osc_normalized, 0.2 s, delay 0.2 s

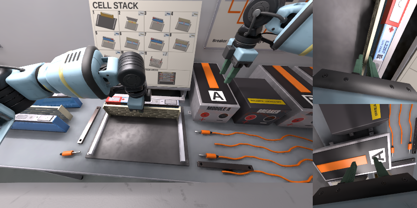R 565 -282 187, 1 0 -100, -100 7 -1, 50. L 476 63 89, 17 -1 -99, 98 -7 17, 14. Base. Head 0 50. Camera 184 0 462, 64 0 -77, 0 -100 0

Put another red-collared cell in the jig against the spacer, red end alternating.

[0.000, 0.000, 0.000, 0.000, 0.000, 0.000, 0.09, -0.019, 0.215, 0.124, 0.000, 0.000, 0.057, 0.06, 0.000, 0.000, 0.000, 0.000, 0.000]
